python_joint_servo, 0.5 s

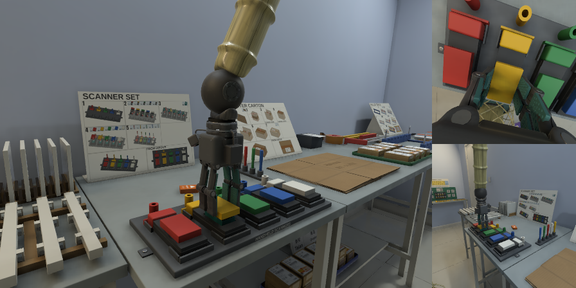R joints 137 1 26 126 -53 -23 76, 549 -34 74, 0 0 -100, -11 -99 0, 49. Torso joints 634. Base. Camera 187 332 297, 71 -68 -19, -69 -72 2
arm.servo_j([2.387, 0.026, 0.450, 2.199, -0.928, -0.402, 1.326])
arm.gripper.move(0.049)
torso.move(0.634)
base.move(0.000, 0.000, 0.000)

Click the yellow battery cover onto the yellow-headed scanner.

arm.servo_j([2.364, -0.007, 0.426, 2.192, -0.939, -0.361, 1.339])
arm.gripper.move(0.041)
